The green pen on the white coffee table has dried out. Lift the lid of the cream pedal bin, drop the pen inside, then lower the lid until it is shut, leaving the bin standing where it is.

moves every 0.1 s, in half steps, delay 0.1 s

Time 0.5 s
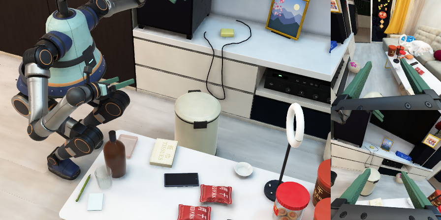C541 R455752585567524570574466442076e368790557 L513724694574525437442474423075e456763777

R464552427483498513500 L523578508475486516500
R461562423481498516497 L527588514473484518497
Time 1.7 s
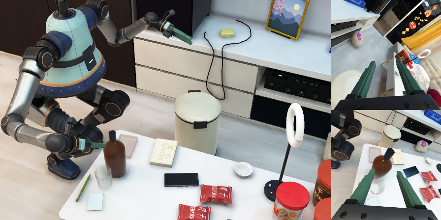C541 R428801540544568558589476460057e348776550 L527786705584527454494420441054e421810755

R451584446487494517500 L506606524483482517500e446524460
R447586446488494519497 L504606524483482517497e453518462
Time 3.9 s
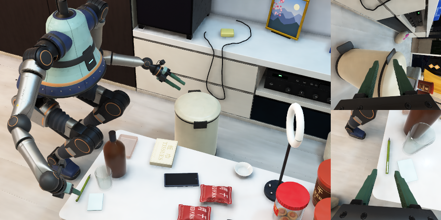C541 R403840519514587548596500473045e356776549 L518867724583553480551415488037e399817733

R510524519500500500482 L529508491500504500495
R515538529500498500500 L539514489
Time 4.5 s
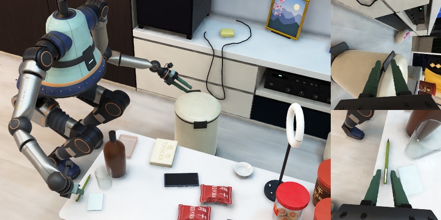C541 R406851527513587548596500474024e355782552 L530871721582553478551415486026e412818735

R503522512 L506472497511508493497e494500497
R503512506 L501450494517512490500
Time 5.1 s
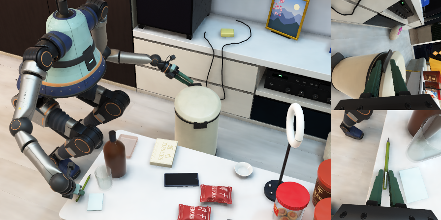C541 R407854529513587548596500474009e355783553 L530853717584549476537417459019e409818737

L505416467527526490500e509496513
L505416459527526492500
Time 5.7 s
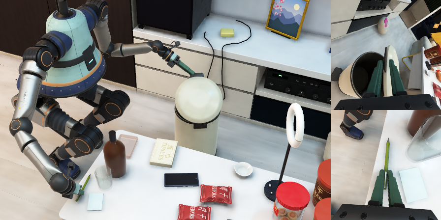C541 R407854529513587548596500474009e355783553 L531828702578553467516433428017e418816742

L503432423525530506500e582486497
L503440417525528508500e593482484
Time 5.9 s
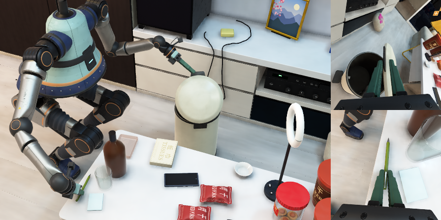C541 R407854529513587548596500474009e355783553 L531822697575557465510439421017e422815742

L502446411525528510500e598476470
L502454409523526514500e598468453
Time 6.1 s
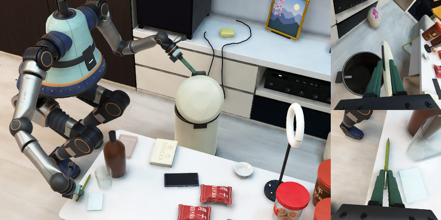C541 R407854529513587548596500474009e355783553 L531815685567564464502449414017e438812738

L502460405521524516500e597460439
L502470402522522518500e588456428
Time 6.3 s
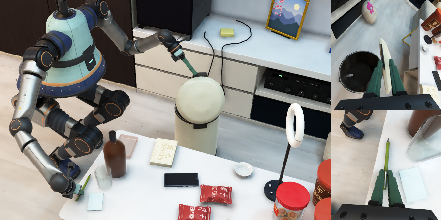C541 R407854529513587548596500474009e355783553 L532811678562570464498455411017e444810735

L501478400520520520500e579450419
L502486411518516519500e561450420
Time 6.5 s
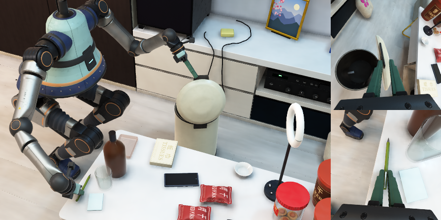C541 R407854529513587548596500474009e355783553 L532808664552579467494464407016e458802723

R500500500 L501492424515512517503
L501496442511508513500
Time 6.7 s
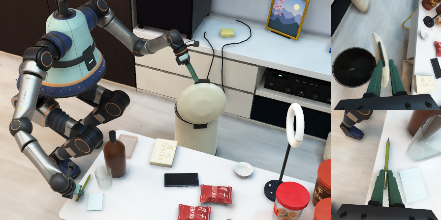C541 R407854529513587548596500474009e355783553 L533807656545584470492470405020e463797715

L501500460507504507500
L498500480
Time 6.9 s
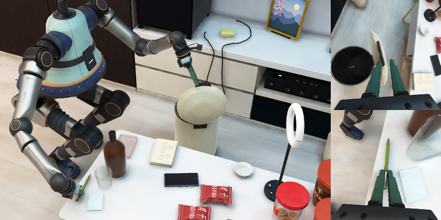C541 R407854529513587548596500474009e355783553 L533807651542586472491473404020e465794711

L499500494500500500500
hold
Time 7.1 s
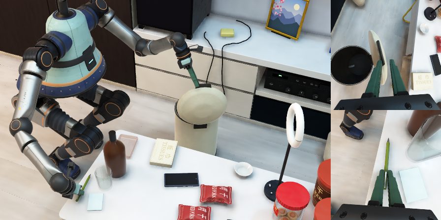C541 R407854529513587548596500474009e355783553 L533807650542586472491473404019e465793710

hold
R498482504 L493486507500500500504
R497462508 L485468511500500500512
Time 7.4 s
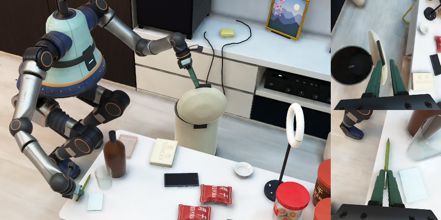C541 R407854529513587548596500474009e355783553 L533807650542586472491473404019e465793710

R495442514 L473456516500502500500
R496432526500500498500 L462456521502506498504
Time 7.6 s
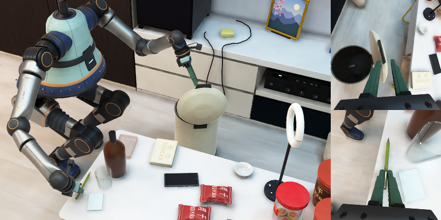C541 R407850530513587548596500474009e352781552 L531804652542586472491473404029e466793710

R500436550502496496500e448466498 L446478523503516494500
R504446576501494494500e444470505 L430502522503524492500
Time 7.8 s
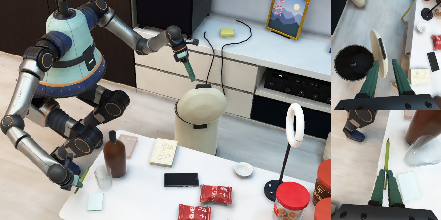C541 R406843532514587547596499473009e346777551 L527799654542586471489473404033e466793712

R510458591501494492500e447476509 L426514522503528490500e471534561
R515466599501494492500 L427518518503530488503e481518578
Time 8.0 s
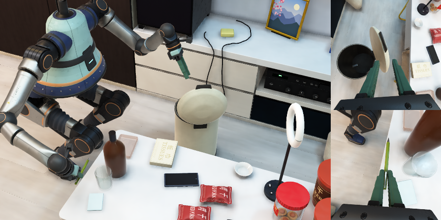C541 R407836543515587548597497476009e337772552 L517799657542585468477476406033e462798720

R519470601503492490500 L429522514505530490500e487506587
R523470600503492488500 L431524512505530490500e484502576
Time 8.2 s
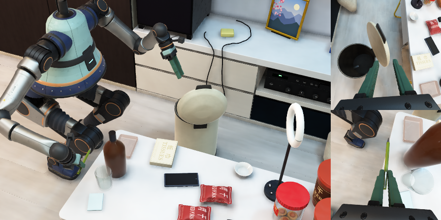C541 R408833551516586548597494478009e335771553 L511800658543583465468478408036e461799725

R526474598501492488500 L437524509505532492500e477508558
R532478598501490488500 L442524507503532492503
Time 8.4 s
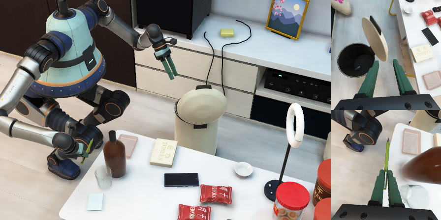C541 R411830562518585549598490481009e332772555 L503803660542582462457481412036e459800733

R540480597501490488500 L448524504503532492500
R546482594501490486500 L452526502505532492500
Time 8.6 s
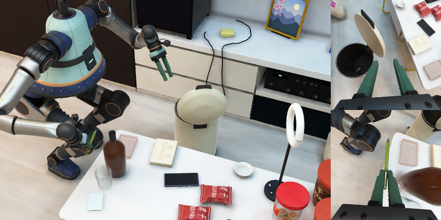C541 R415827576520584550598485485009e333774555 L495806661539582457443485419039e455801741

R554488590503488484500e536536501 L456526498503532492500
R563494583502488482500e551556508 L459526495503532492503
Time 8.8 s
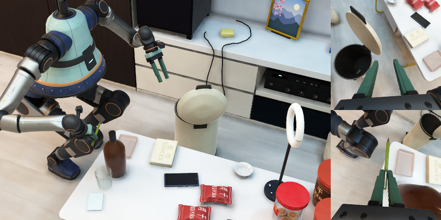C541 R420825586523583551597480489009e337777555 L490809661536581454433488426039e452801746

R573498578500488482500e565566514 L465528495503534492500
R578504572500488482500e572568522 L469528493503534494500e495488535
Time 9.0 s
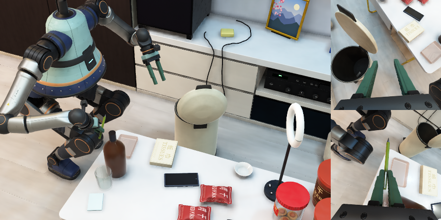C541 R428824595525581553596474494009e344784556 L486812660533581451424492435042e450801749

R584508565500486480500e579566527 L473528488503534494500e507476536
R587512559500486480500 L479528486503534494503e517470531
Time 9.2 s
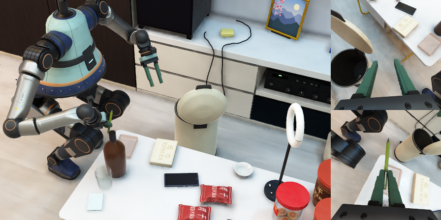C541 R437825603528579554594467499009e353792559 L482815659529581448416495446042e451799753

R589516555500486480500 L487526485501532494500e518470525
R591518552500488480500 L491524487502530496500e520472518
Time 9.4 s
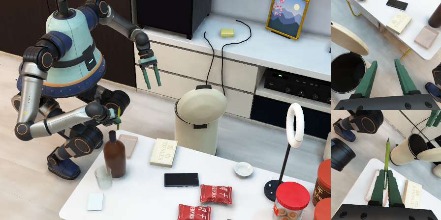C541 R446826610531577556592460504009e362797563 L480818658524581446410498457045e453795755

R593518552500488480500 L495518490502522498500e517476511
R591518552500486482500 L499510492500514498500e512484505
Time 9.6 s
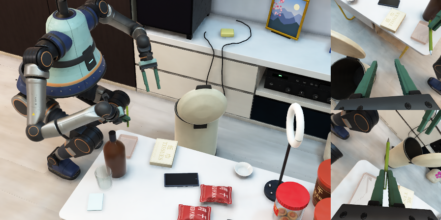C541 R456828616533575558588454509009e370801568 L479821656519581444406499467045e455793757

R591516556500486480500 L500506496500508498500e506492503
R585512559500486480500
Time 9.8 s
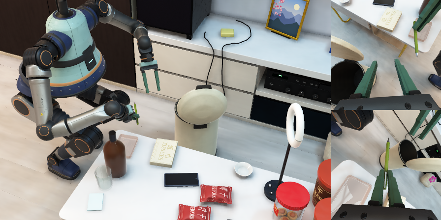C541 R467830622535572560584448514009e379803572 L479822656517581444404500471045e456792757

R576506562500488482500
R565504559501490484500
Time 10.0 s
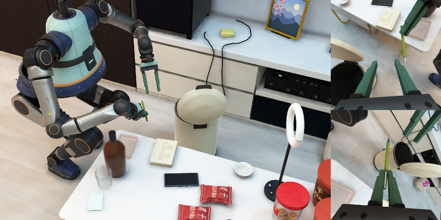C541 R476831629537569562579442518009e387804577 L479822656517581444404500471045e456792757

R548502548499492488500
R531502531499496492500
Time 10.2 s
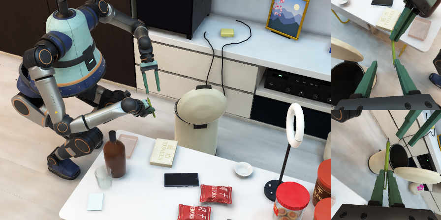C541 R482831635538567563575438521009e392804581 L479822656517581444404500471045e456792757

R515500517
hold
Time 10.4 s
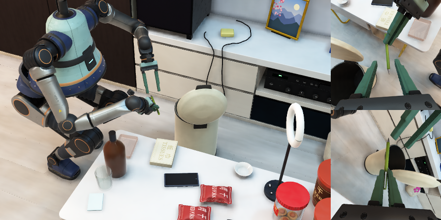C541 R485831638539567564573436522009e393804582 L479822656517581444404500471045e456792757

hold
hold
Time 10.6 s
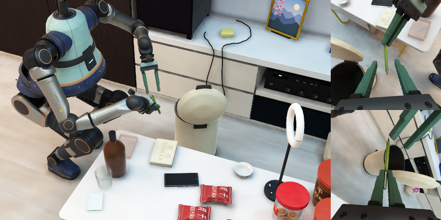C541 R485831638539567564573436522009e393804582 L479822656517581444404500471045e456792757

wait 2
L503514488500500500496e507498493
L506530477500500500491e515496487
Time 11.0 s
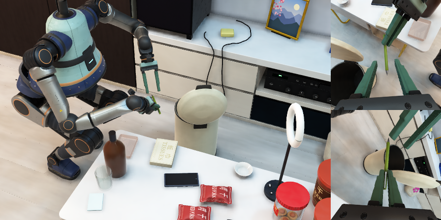C541 R485831638539567564573436522009e393804582 L479822655517581444404500471045e456792756

L510540471e519494482
L509544469e520492480
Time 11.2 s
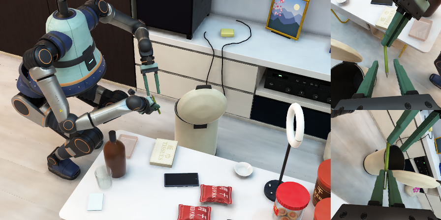C541 R485831638539567564573436522009e393804582 L480825653517581444404500471036e457791756

L508538473e520490480
L506528479e517492485
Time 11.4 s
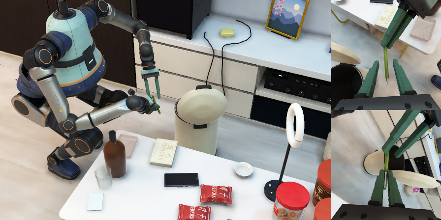C541 R485831638539567564573436522009e393804582 L481831649517581444404500471036e461790752

L503516488e509496491
L502504496500500500497
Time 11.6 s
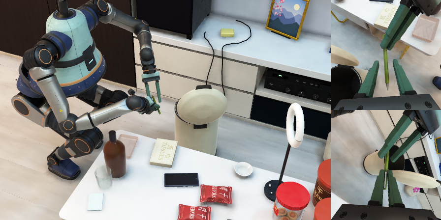C541 R485831638539567564573436522009e393804582 L482834647517581444404500471036e462790751

hold
L500500502500500500467
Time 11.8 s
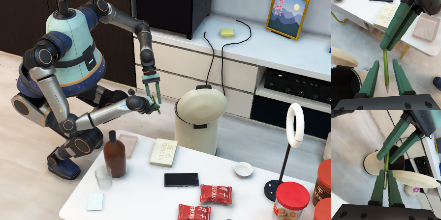C541 R485831638539567564573436522009e393804582 L482834647517581444404500471033e462790751

hold
L500500500
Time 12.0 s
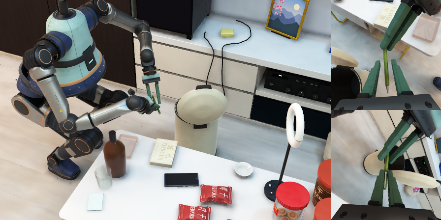C541 R485831638539567564573436522009e393804582 L482834647517581444404500471020e462789751

hold
hold
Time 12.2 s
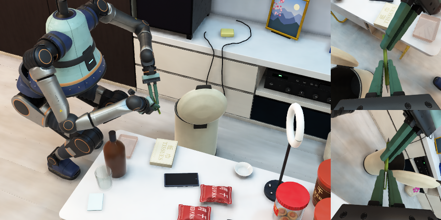C541 R485831638539567564573436522009e393804582 L482834647517581444404500471009e462789751

hold
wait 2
R500500500500500500527
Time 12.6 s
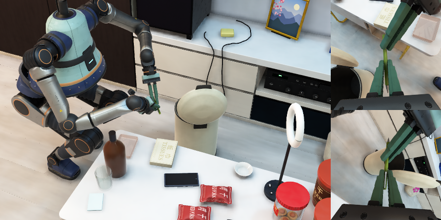C541 R485831638539566564573436522009e393804582 L482834647517581444404500471009e462789751

hold
hold
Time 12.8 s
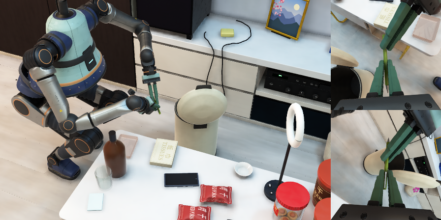C541 R485831638539566564573436522014e393804582 L482834647517581444404500471009e462789751

hold
hold
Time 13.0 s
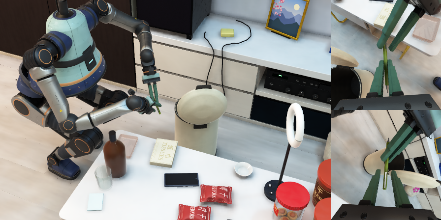C541 R485831638539566564573436522036e393804582 L482834647517581444404500471009e462790751

hold
R498496496500500500504 L497498510
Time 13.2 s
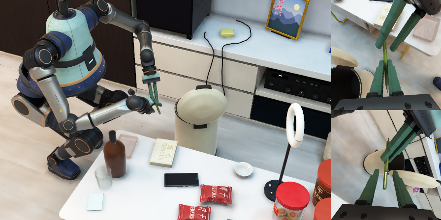C541 R485831638539567564573436522036e393804582 L482834647517581444404500471009e462790751

R493486487 L492492525e504474528
R484474473500500500508 L490492547500498502500e500460546
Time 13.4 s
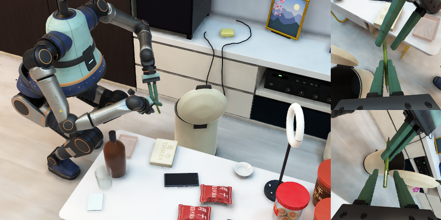C541 R484830637539566564573436522040e393804581 L481834650517581444404500471009e462787754

R476464460e482492475 L488498567502496504500
R473458446500498500511e477490468 L491514583503490508500
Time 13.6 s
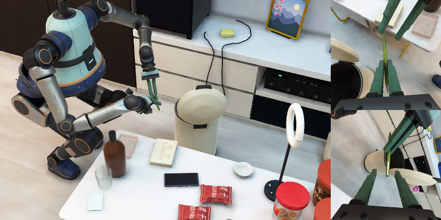C541 R482826633539566564573436522047e391803578 L480833657517581445405499470009e461783761

R470458434 L504532590505484510500
R468458428500500500512 L518548589507480511500
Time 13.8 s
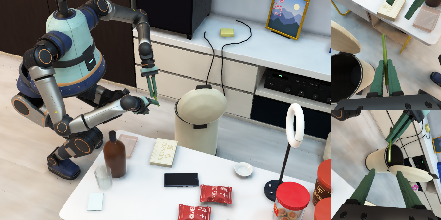C541 R478821625539567564573436523058e388801574 L480837667517583447407496464009e457779768

R468458426 L527556586509474513500
R468462428500500500509 L541558581511470513500
